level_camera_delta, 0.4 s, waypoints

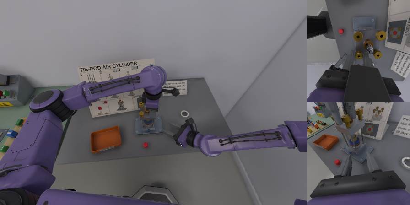R 74 583 300, -68 45 58, 65 -1 76, 44. L -1 501 342, 0 100 0, 14 0 99, 30. Base. Head 6 51. Camera 681, 0 78 62, 100 0 0

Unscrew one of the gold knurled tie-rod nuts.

R500500500 L500500500500502500470 B500500500
